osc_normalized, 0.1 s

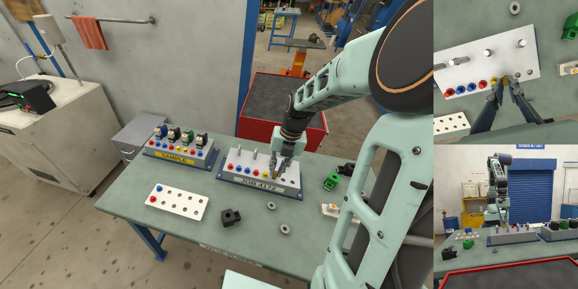R 452 61 115, -1 0 -100, 0 -100 0, 14. Base. Head 17 44. Camera -1 159 640, 69 21 -69, 29 -96 0

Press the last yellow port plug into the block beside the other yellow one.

[0.000, 0.000, 0.000, 0.000, 0.000, 0.000, 0.90, 0.000, 0.000, 0.000, 0.000, 0.000]
